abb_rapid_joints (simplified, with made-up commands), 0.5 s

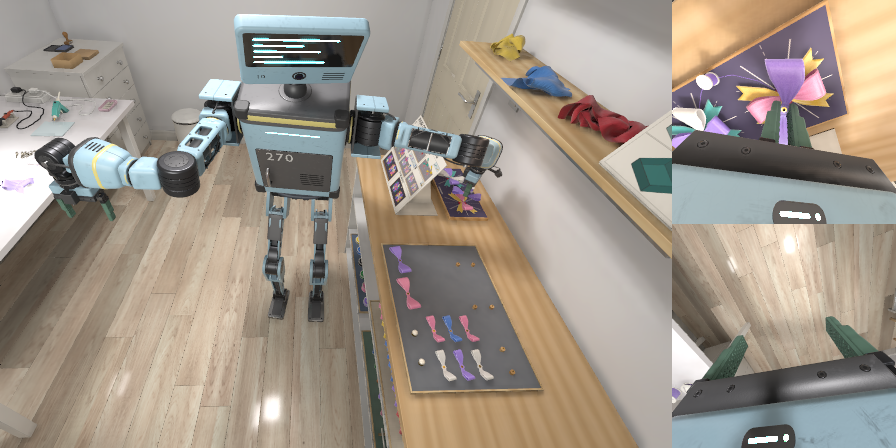R joints 108 -2 85 98 91 95 84, 376 -580 227, 0 0 -100, 0 100 0, 110. L joints 117 71 110 82 -97 -65 87, -97 738 80, 0 0 -100, 84 -54 1, 11. Torso joints 460. Base. Camera 1105 131 969, -72 3 -69, -4 100 8
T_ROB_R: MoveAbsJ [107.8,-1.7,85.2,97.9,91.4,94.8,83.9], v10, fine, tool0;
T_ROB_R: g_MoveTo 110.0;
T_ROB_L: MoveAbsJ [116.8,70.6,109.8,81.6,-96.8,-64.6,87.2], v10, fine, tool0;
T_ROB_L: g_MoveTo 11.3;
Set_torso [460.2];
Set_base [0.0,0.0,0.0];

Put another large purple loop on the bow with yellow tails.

T_ROB_L: MoveAbsJ [116.7,70.9,111.3,81.4,-97.1,-63.1,87.3], v20, fine, tool0;
T_ROB_L: g_MoveTo 0.2;
Set_base [0.2,0.0,0.0];
